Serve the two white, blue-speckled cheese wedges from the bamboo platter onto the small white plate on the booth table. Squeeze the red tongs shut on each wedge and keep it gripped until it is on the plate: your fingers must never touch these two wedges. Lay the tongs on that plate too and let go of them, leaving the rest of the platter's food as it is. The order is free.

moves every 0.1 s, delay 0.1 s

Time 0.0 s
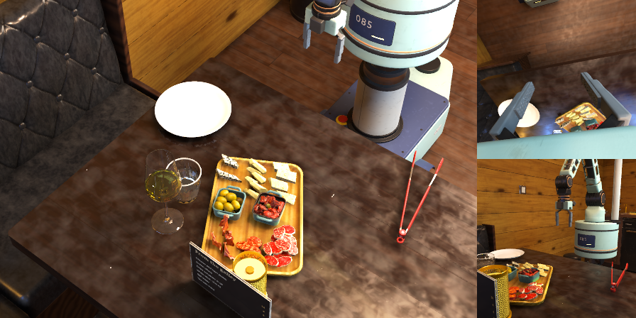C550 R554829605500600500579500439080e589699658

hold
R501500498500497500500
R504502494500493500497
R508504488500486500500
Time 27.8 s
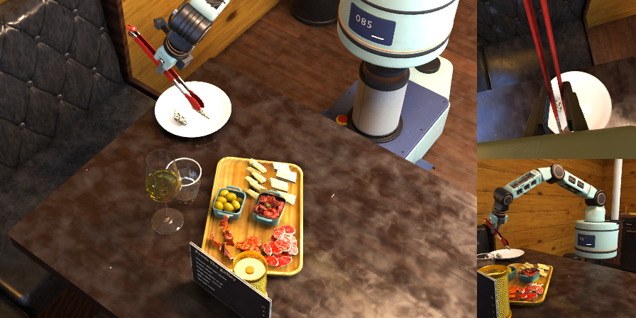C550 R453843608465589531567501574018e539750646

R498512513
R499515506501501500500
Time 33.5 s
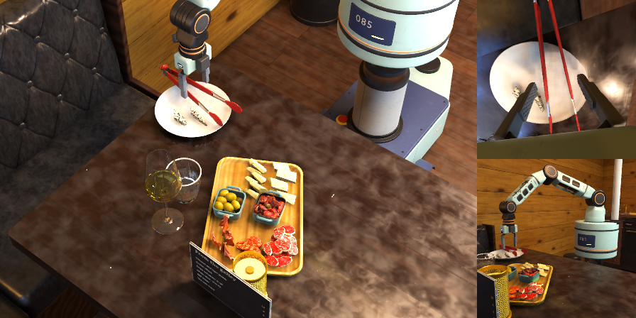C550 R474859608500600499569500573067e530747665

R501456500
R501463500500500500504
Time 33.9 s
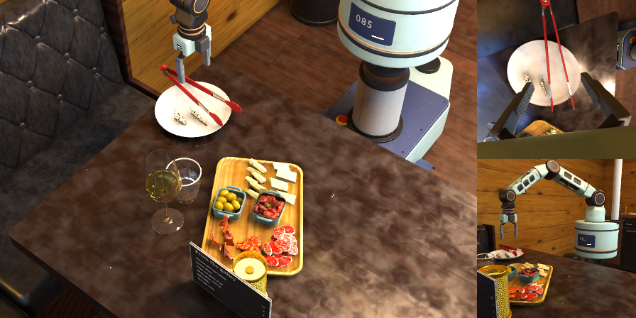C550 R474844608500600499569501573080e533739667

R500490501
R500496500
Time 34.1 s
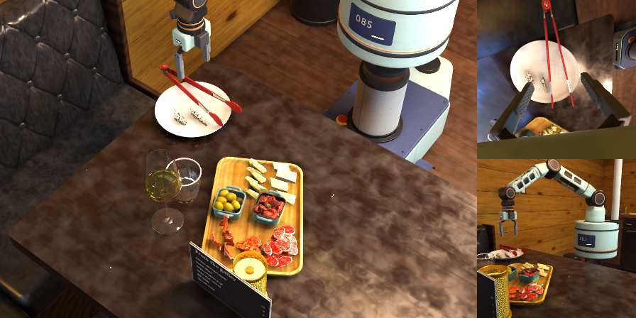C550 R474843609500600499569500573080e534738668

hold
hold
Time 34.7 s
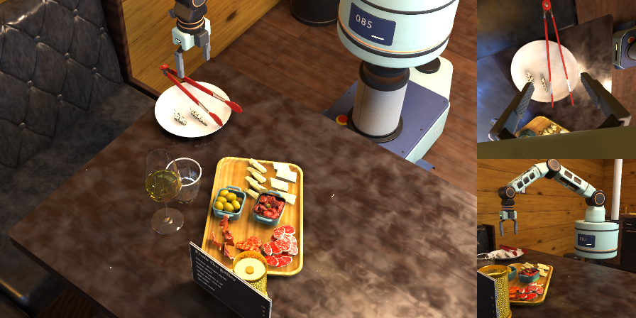C550 R474843608500600499569500573080e534738668

hold
hold
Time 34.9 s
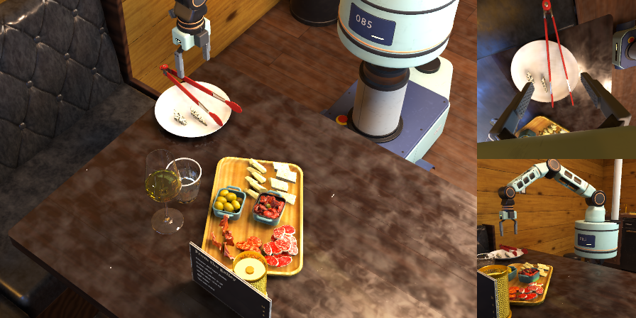C550 R474843608500600499569500573080e534738668

hold
hold
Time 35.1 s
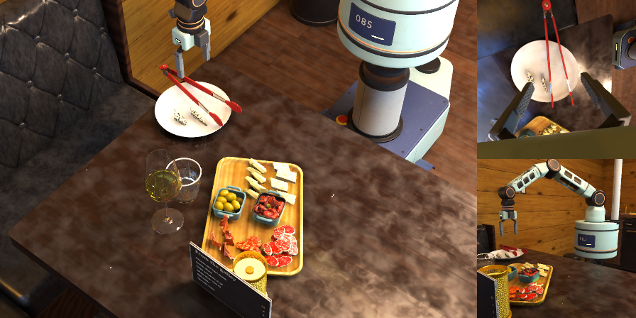C550 R474843608500600499569500573080e534738668

done
